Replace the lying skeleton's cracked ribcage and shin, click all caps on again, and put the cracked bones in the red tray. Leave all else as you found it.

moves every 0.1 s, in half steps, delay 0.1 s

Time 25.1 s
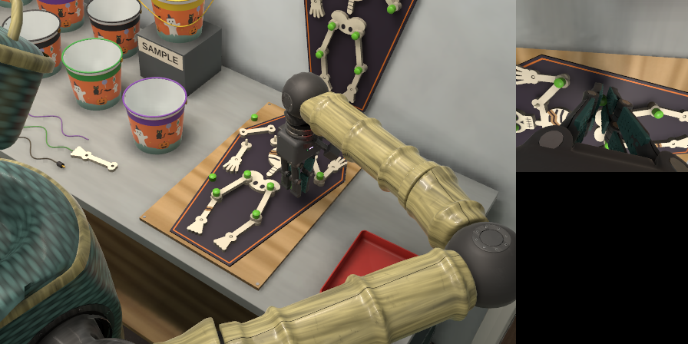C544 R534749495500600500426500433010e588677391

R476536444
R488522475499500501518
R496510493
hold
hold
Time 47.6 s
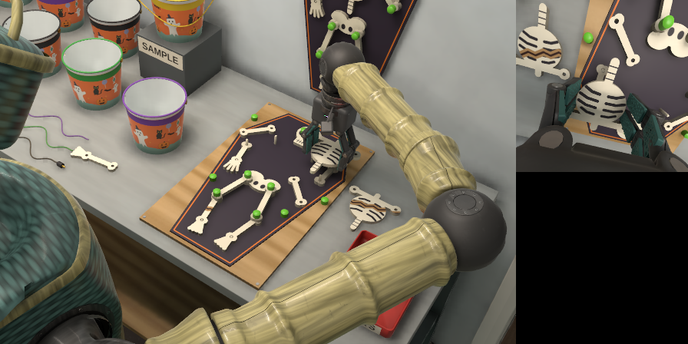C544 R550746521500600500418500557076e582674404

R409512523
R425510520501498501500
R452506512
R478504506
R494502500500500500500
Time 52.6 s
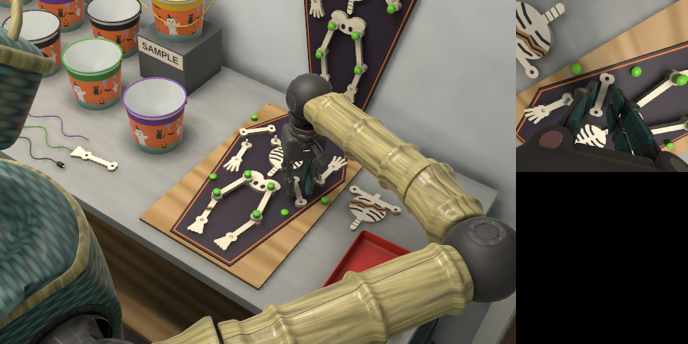C544 R537751501500600500402500482028e587677393

hold
hold
R501510501
R503520503
R500520503
R499514501
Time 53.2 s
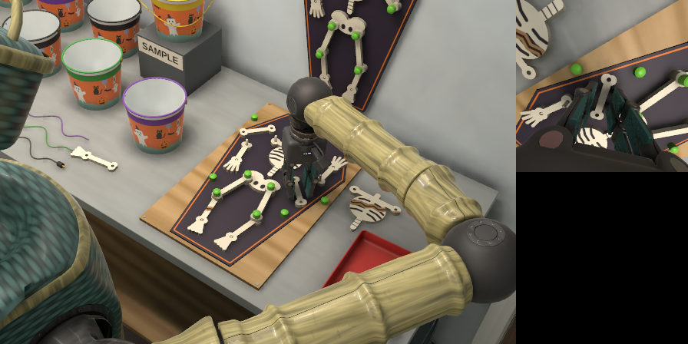C544 R537754502500600500402500482028e587678394

hold
R500502500
R500500500500500500472
hold
hold
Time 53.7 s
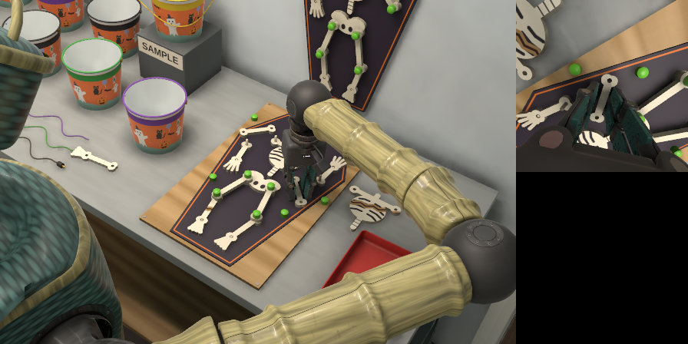C544 R537755502500600500402500482014e587679394

hold
hold
hold
R506480511
R516462524
R528462543
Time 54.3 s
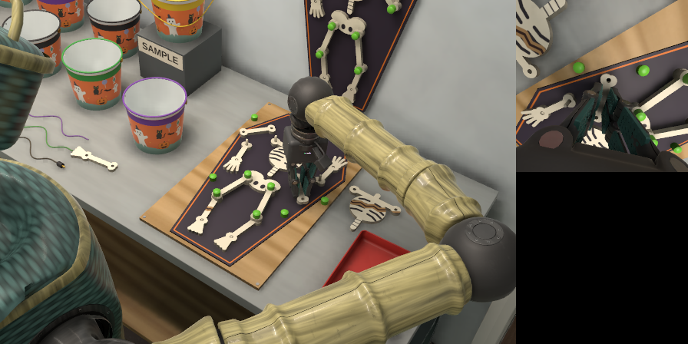C544 R538752503500600501402500482011e587678394

R538474559e484496537
R540488563e483504541
R534498552e485508536
R521500531
R509500514
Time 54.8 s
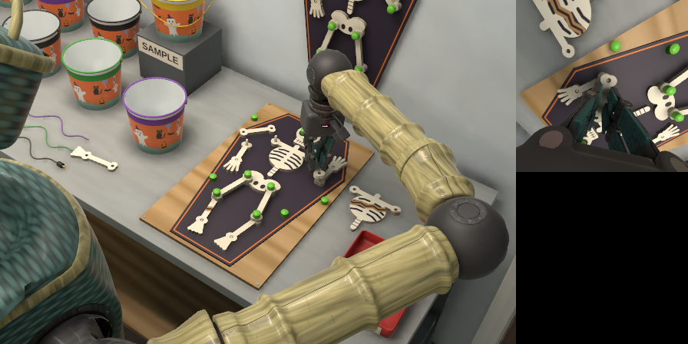C544 R547748517499600500402499482011e583677403

R502500504
hold
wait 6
R499502501
R499506501
R500510500
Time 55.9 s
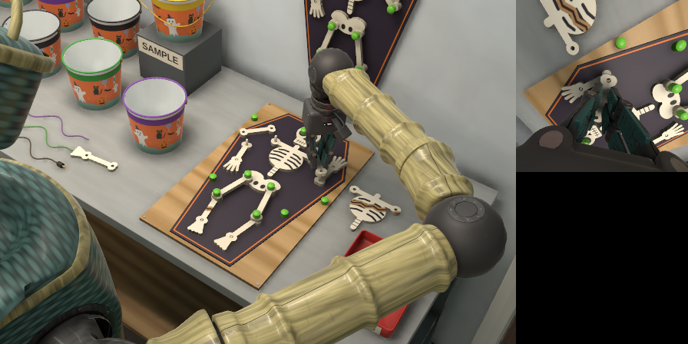C544 R548748518500600500402500482011e583677404

R500512500
R499510499
R499510499
R500510500
R500512500
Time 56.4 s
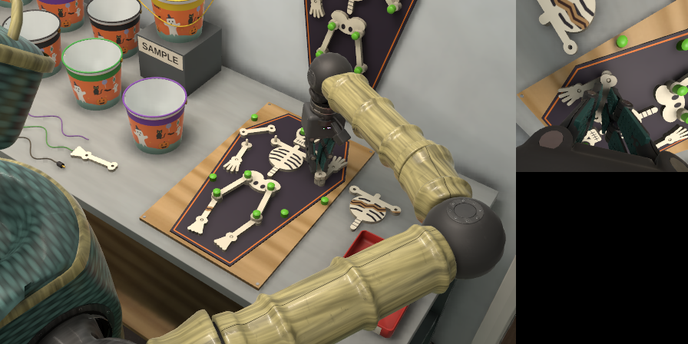C544 R548751518500600500402500482011e583679404

R500512500
R499508501500500500517
hold
hold
hold
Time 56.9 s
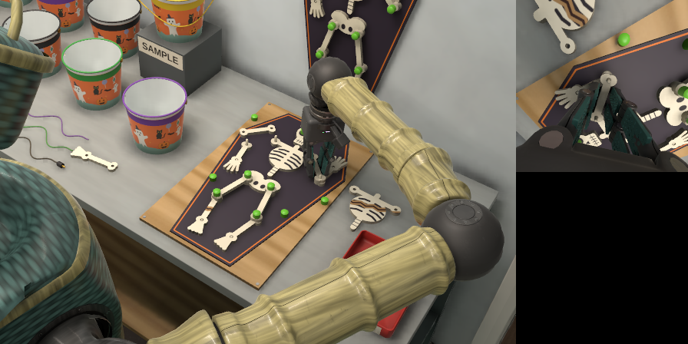C544 R548753518500600500402500482029e583680404

hold
hold
R499482501500504500500
R494464506500510500500
R481464517500524500500
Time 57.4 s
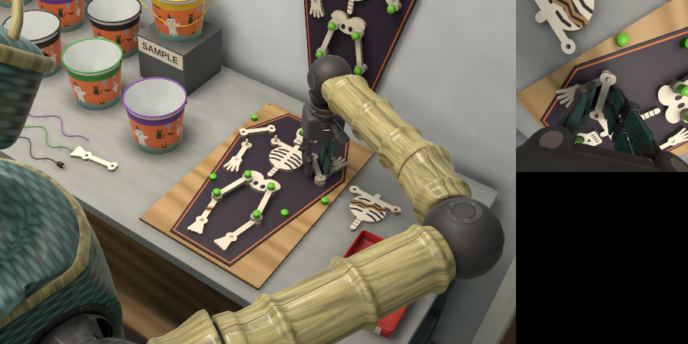C544 R548751519500600500401500484028e583679404

R467480529500540500500
R459492541499554499500
R454498545499562499500e470500552
R452500548500564500500e467502555
R453500546500564500500
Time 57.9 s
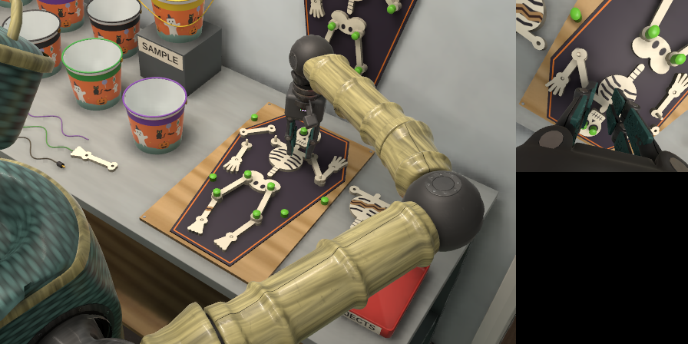C544 R538747528500600499404500529028e577675414

R453498546500564500500
R450500546500564500500
R453500546501564499500
R453500546503564500500
R452504545501562501500
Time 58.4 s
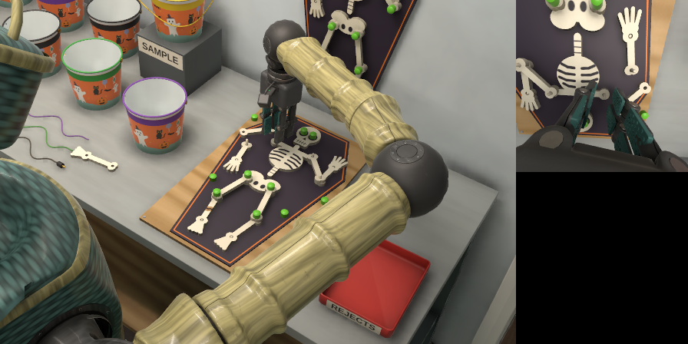C544 R526747539500600499433501574028e567673428

R456512543500560500500
R464520535500548500500
R476522522501530499500e482518522
R490514510501516499500e492514512
Re499504501
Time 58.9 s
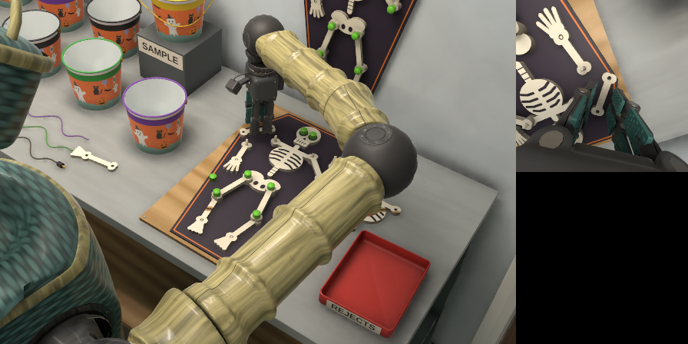C544 R516751549500600499475500597028e557675438

hold
hold
hold
hold
R499500499
hold
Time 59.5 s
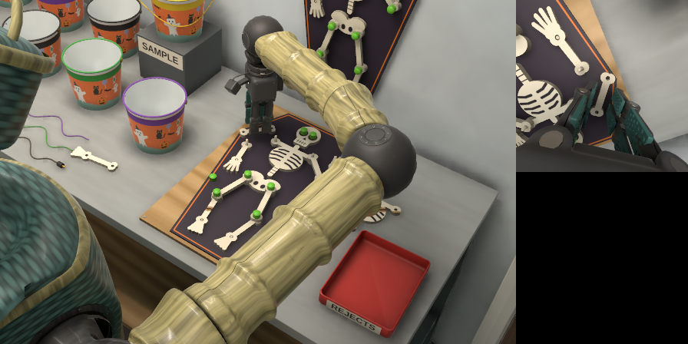C544 R516751550500600500477500597028e557676439

R500500500
hold
R500502500
R500510500
R500518500
R500518500
R499514499
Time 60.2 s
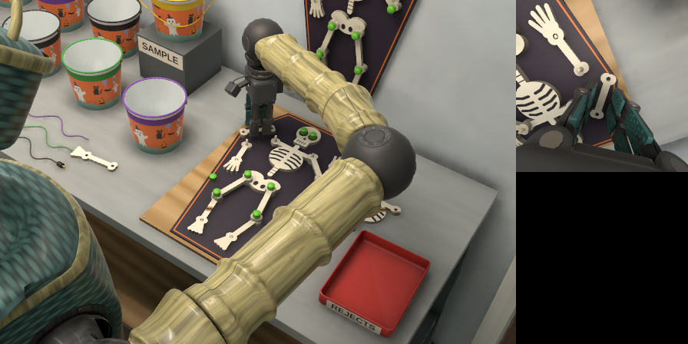C544 R516753550500600500477500597028e557677439

hold
hold
R500500500500498500472
hold
hold
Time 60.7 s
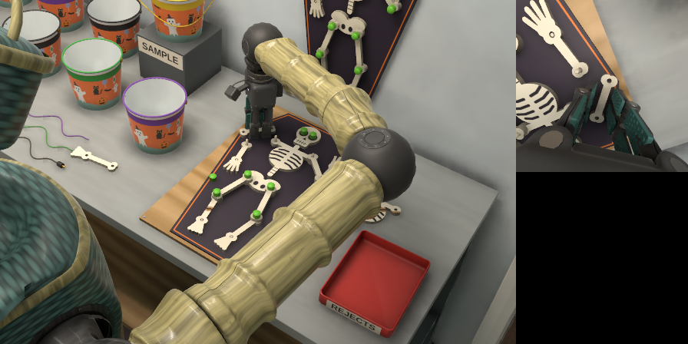C544 R516755550500600500476500597024e557677439

hold
hold
hold
R501478490
R504460479
R507458457
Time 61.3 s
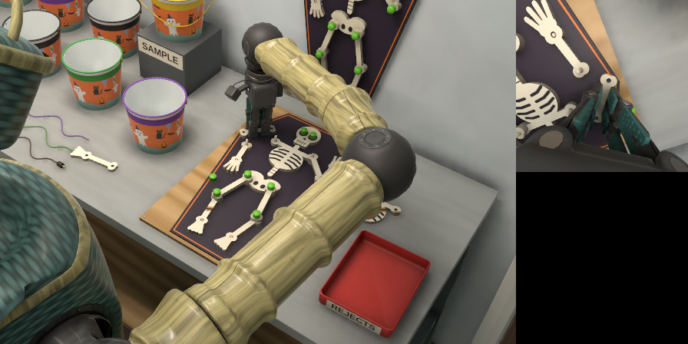C544 R516754549500600500476500597011e558677438

R510474443499502501500
R509490456
R505498477
R500502494
R499502499500500500500
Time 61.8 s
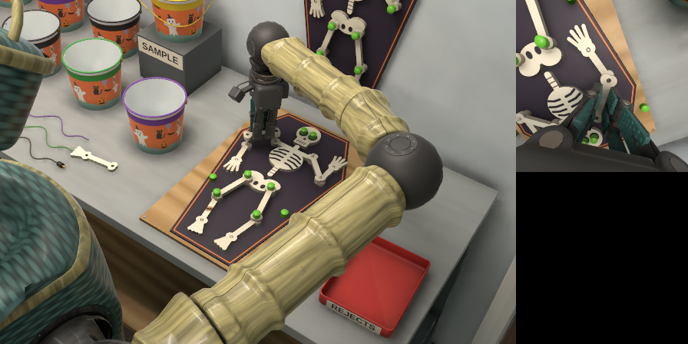C544 R518748539499600500477500597011e565672430

hold
hold
hold
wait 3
R500502503
R500506503
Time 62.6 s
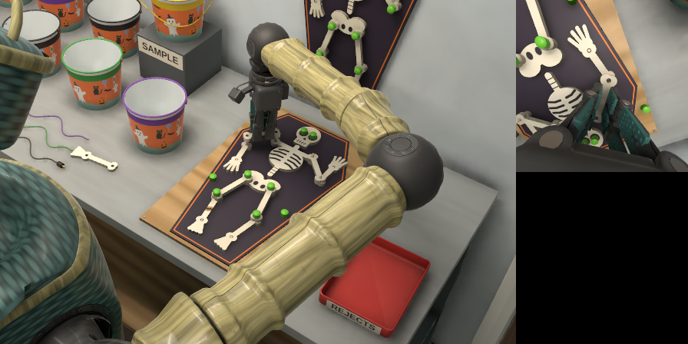C544 R518748538499600500477500597011e565672429

R499508501
R499510499
R499510499
R500510500
R500510500
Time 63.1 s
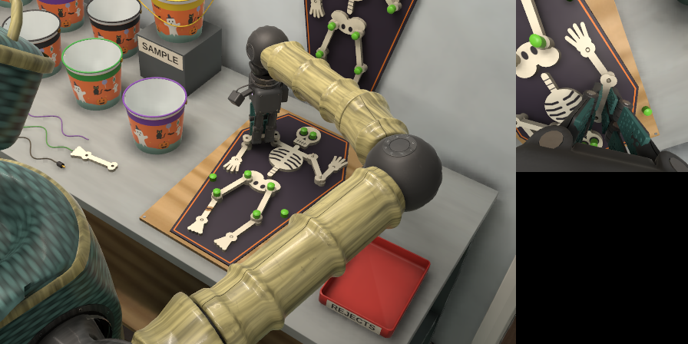C544 R518750539500600500477500597011e565673430

R500512500
R500512500
R500508500500500500517
hold
R497500500
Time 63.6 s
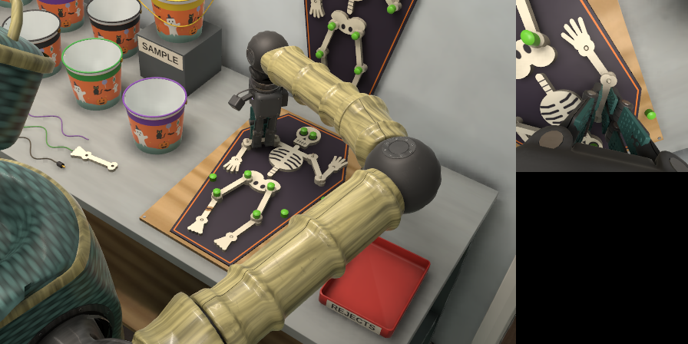C544 R518753539500600500477500597016e565674430

hold
hold
hold
R500480497
R497462489
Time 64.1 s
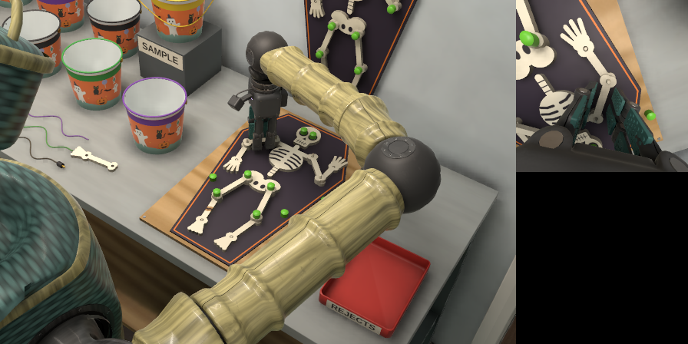C544 R517753539499600500477500597028e565674430

R492462468500496500500
R487476447500492500500
R483490428500488500500
R478496416500486500500e536490448
R478498413500486500500e534496450
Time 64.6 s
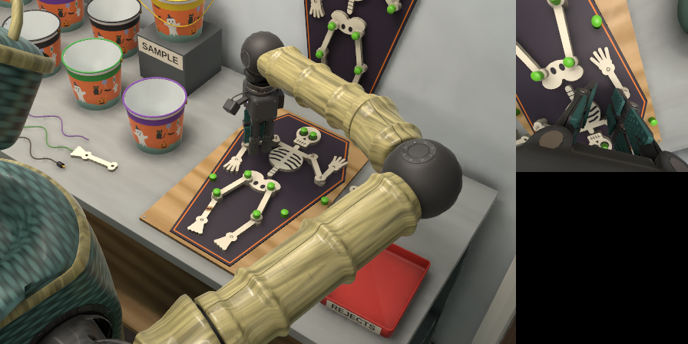C544 R514746526500600500470499595028e569668423

R480500417499488501500
R484502438497490500500
R489500459497494500500
R494500480
hold
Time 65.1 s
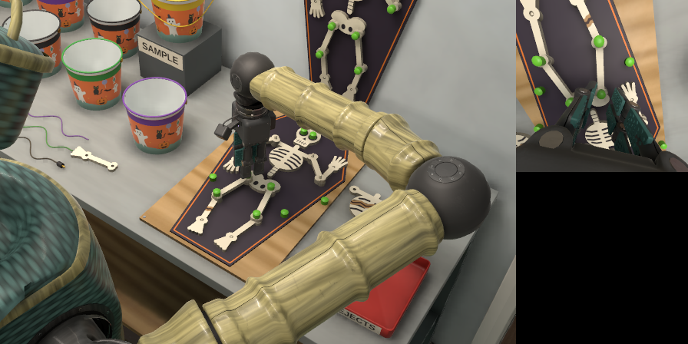C544 R510746509500600500462500592028e576666412

hold
hold
hold
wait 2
R499514501
R499524501
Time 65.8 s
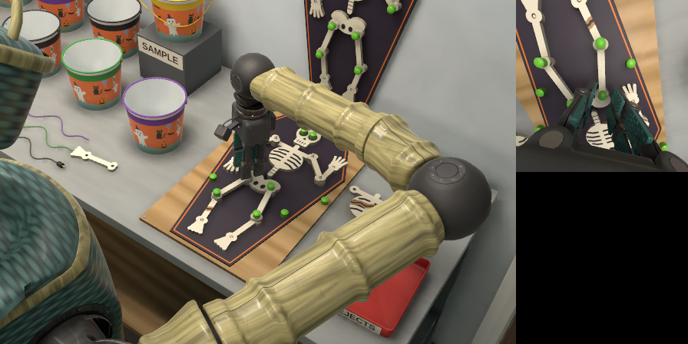C544 R510746509500600500462500592028e577666412

R499524501
R500514500
R500508500
hold
hold
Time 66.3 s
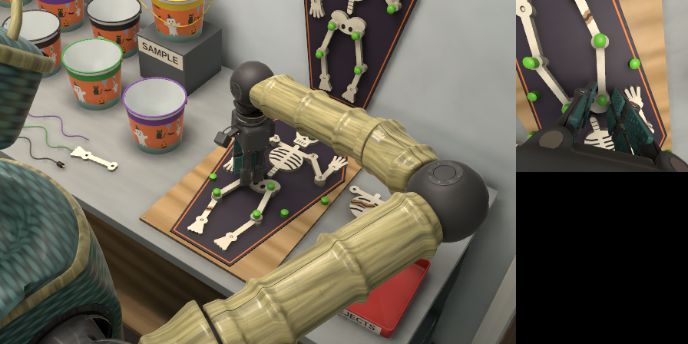C544 R510751509500600500462500592028e577669412

R500498500500498500472
hold
hold
hold
hold
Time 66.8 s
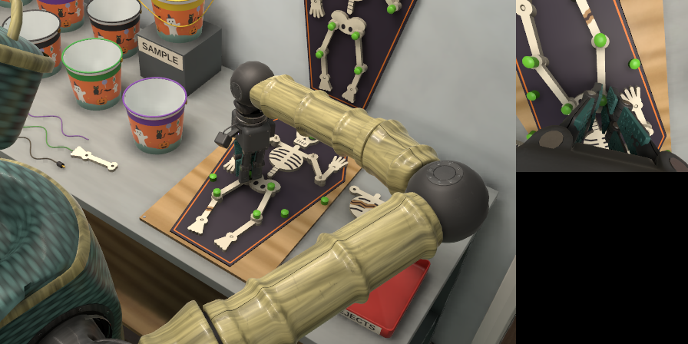C544 R510751509500600500461500592011e577669412

hold
R497500500504500493500
R497500500507500487500
R497502500507500484500
R497502500507500484500
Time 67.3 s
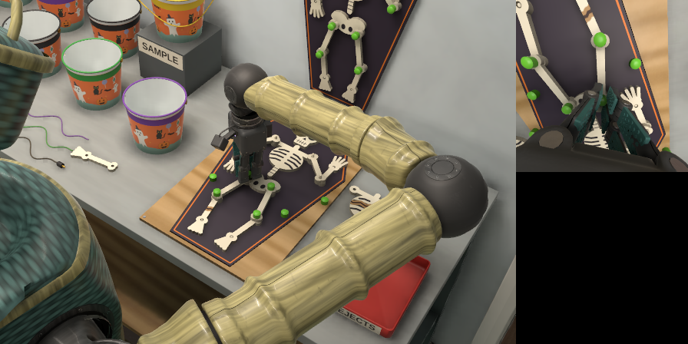C544 R510751509506600503461500592010e576667413

hold
hold
hold
R503488500497500506500
R507474501495500511500
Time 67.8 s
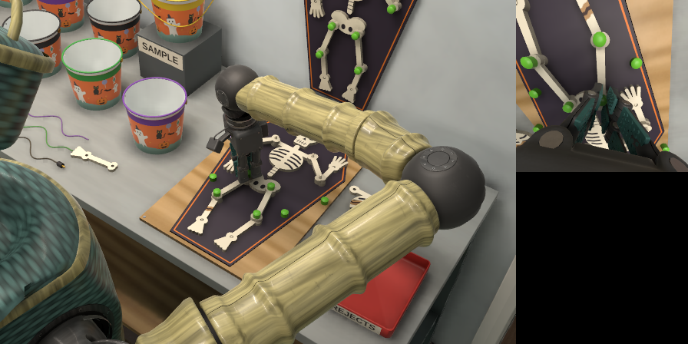C544 R510751509511599505461500592010e574664414

R525474499493502516500e519516474
R547488497493500516500
R572498497496500510500
R589500497
R585506495
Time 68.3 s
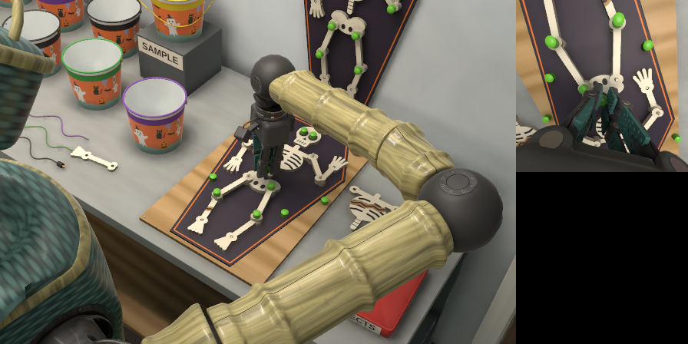C544 R520747509500600500461500592010e579667407

R572514497
R544530498
R518540498e507526496
R506534500
R501520501500500500518
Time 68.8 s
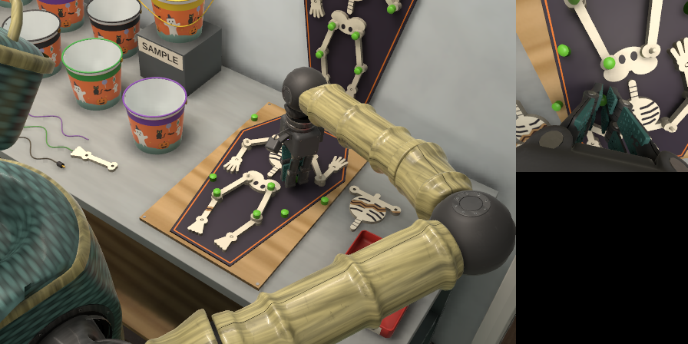C544 R535752508500600500461500592010e584671400

R499508501
hold
hold
hold
hold
R499480499
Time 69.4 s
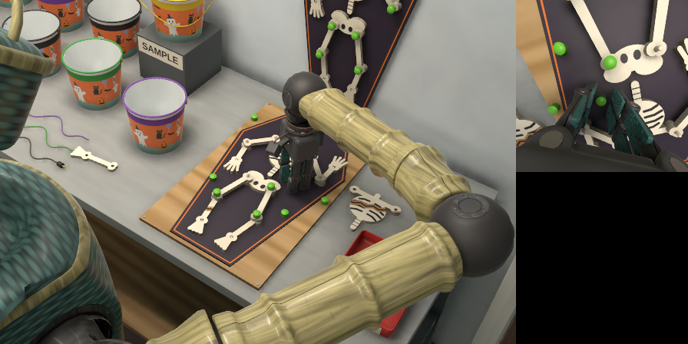C544 R535755508500600500461500592029e584673401

R494460497
R474456492
R453466486
R429480479
R410494472e490488516
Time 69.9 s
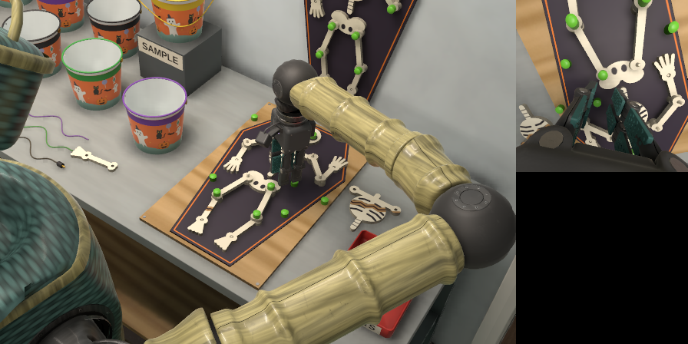C544 R528747506500600500462500592029e583668400

R402500470e486496526
R402500470e485492527
R405498470e482490530
R409498471
R432500479
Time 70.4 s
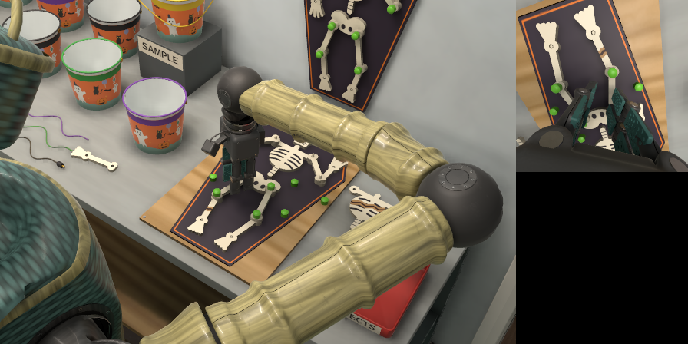C544 R502746498500600500461500592029e579665407

R456500485
R480500492
hold
R499500501
hold
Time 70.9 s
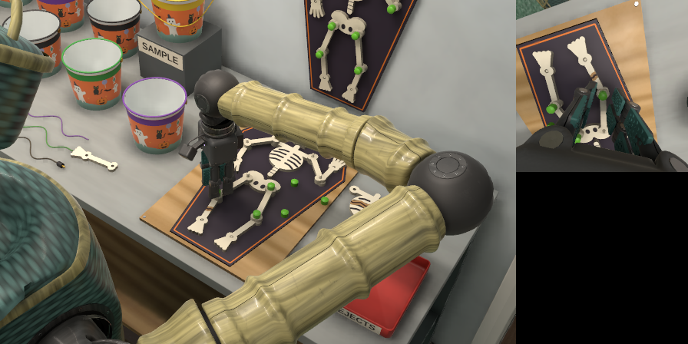C544 R494746495500600500461500592029e576663411

hold
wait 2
R500514500
R500524500
R500524500
R499516501
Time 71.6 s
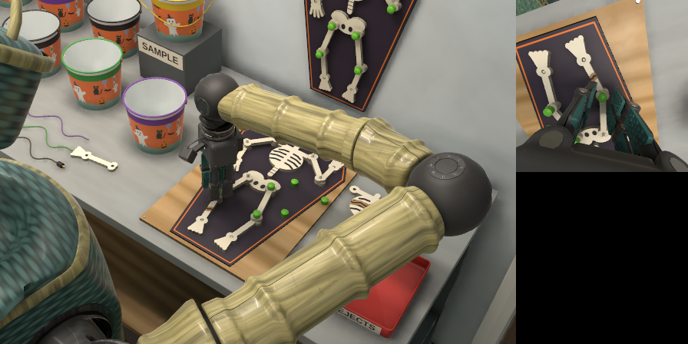C544 R494749495500600500461500592029e576665412

hold
hold
R500500500500500500472
hold
hold
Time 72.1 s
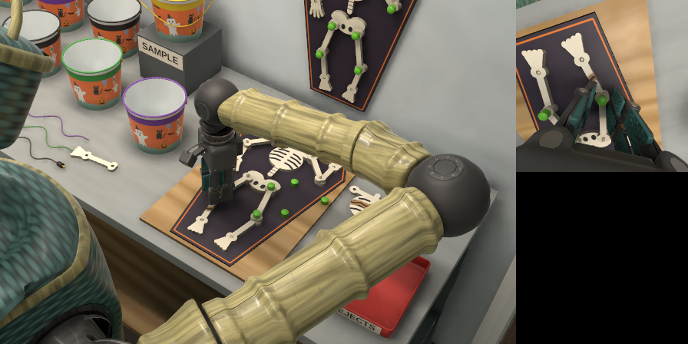C544 R494751495500600500461500592028e576666412

hold
hold
hold
R500500500499500507500
R501500501496500513500
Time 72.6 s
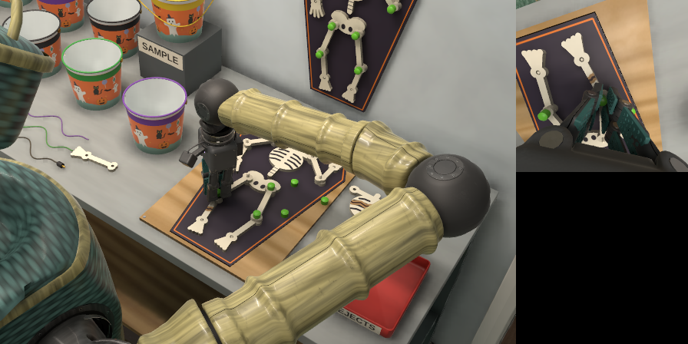C544 R494751495499600500461500592010e576666412

R501500501493500516500
R501500501493500516500
R503504500496500510500
hold
R500504500
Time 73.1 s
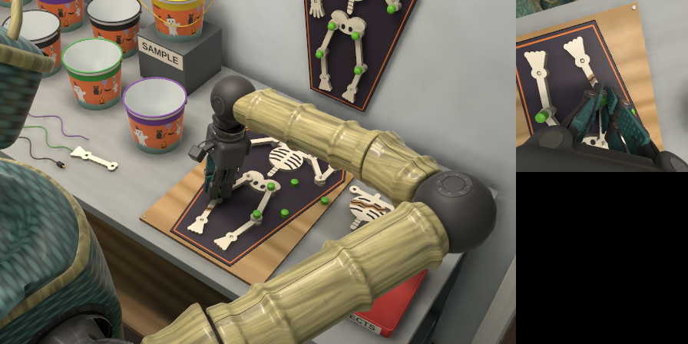C544 R494751495488599496461499592010e579671409

hold
R500502500e500510503
R499492499501500493500
R493480496504500487500
R470480482507500484500
R447494466507500484500
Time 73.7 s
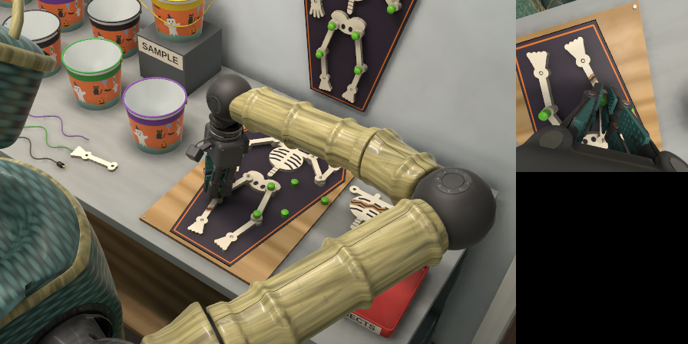C544 R494749495492600497462500592010e578668410

R427512452504500490500
R415522447e477500536
R422528451
R437528459
R464520477
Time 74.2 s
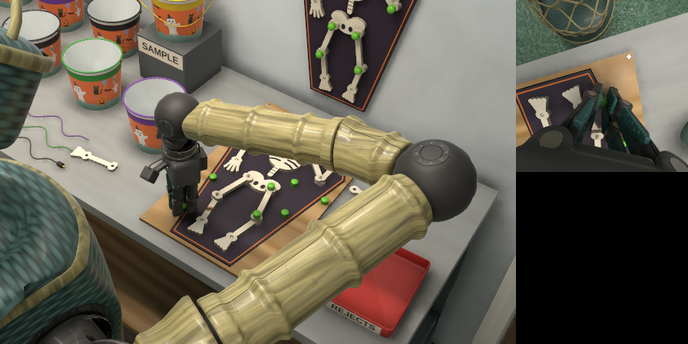C544 R475752483500600500462500592010e572664418

R486512492500500500517
R499506499
hold
hold
hold
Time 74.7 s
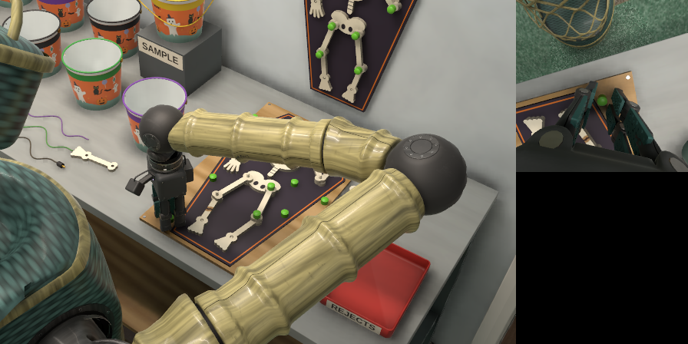C544 R470755480500600500462500592028e570665421

hold
R504482504
R512464508500496500500
R535464525500490500500
R558480541500484500500e521506473
R578494555499478501500e525520471
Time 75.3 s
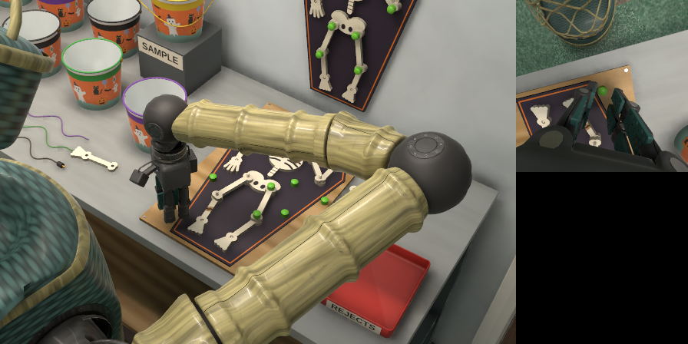C544 R474750482500600500458500591028e571662418

R586500560500474500500e522522474
R586500563501474499500
R583500560501474499500
R565502545501480499500
R543502530501486499500
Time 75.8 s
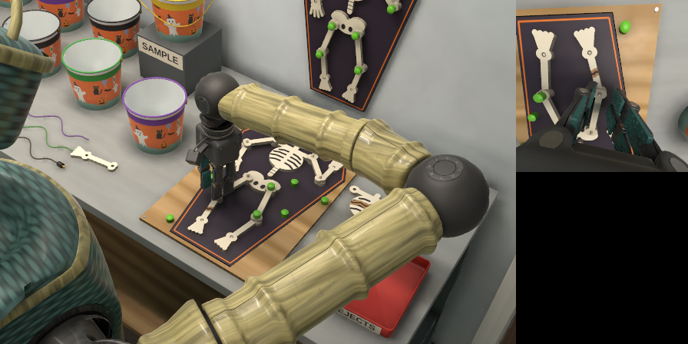C544 R496749498499600500439500579028e576666412

R520500514
hold
hold
R499500501500500500500
R499500501
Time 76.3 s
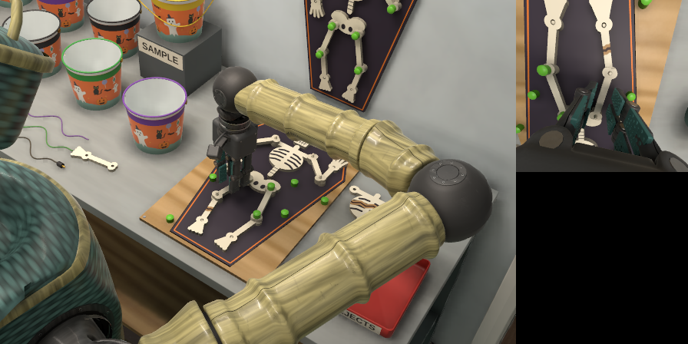C544 R502749502500600500434500575028e577667411

hold
hold
R499510499
R499520499
R500520500
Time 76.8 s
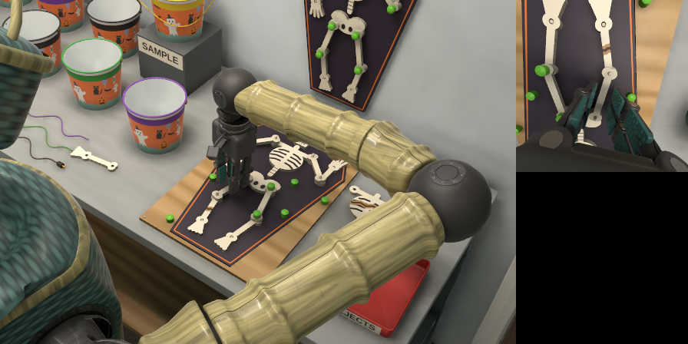C544 R502750502500600500434500575028e577667411

R499512501e503512500
Re501510501
R500502500
R500500500
R500500500500500500472
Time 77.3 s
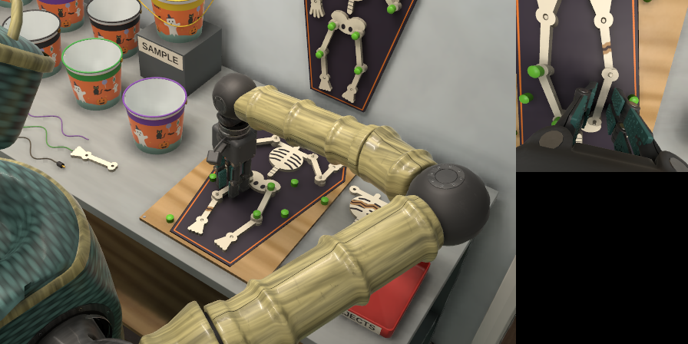C544 R502753502500600500434500575028e577670412

hold
hold
hold
hold
hold
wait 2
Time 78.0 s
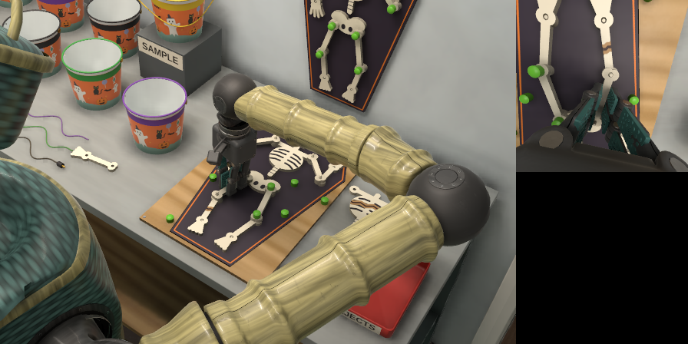C544 R502753502500600500434500575011e577670412

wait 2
R499482499
R497468500
R493472499
R480486498
R456496494
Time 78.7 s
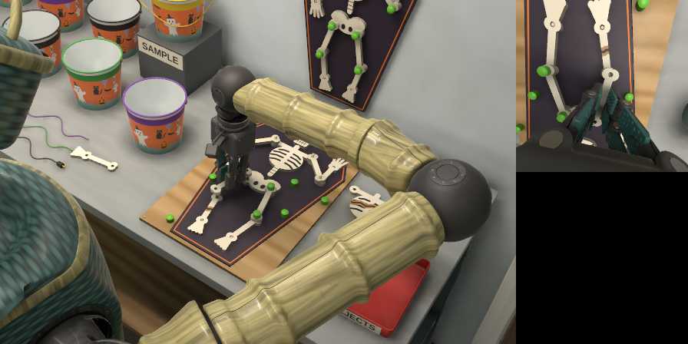C544 R501748502500600500434500575011e577667411

R432498490
R416502486
R413508486e470504546
R420524488
R435536490
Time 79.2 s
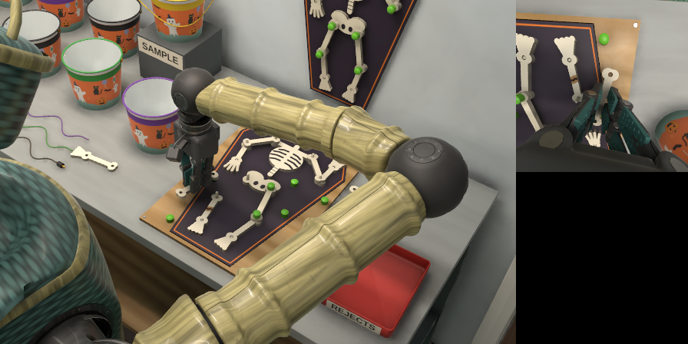C544 R481749499500600500434500575011e570665421

R459532494
R480520498500500500517
R494510500
hold
hold
